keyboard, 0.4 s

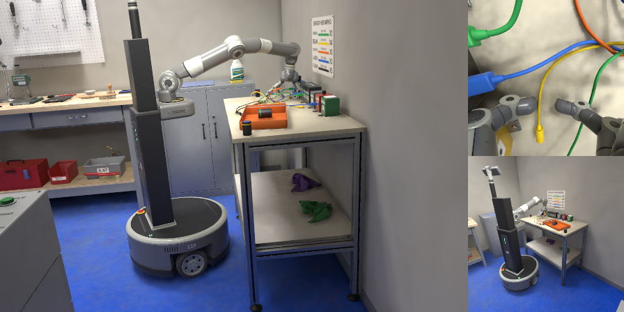R 292 404 2392, -13 99 8, -97 -15 17, 26, tips 0 -26 157, 30 125 157, 0 23 160, -30 122 159. Base. Camera 1274, -2 30 95, 100 8 0

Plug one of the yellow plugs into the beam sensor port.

> a7 f3 q2 x1
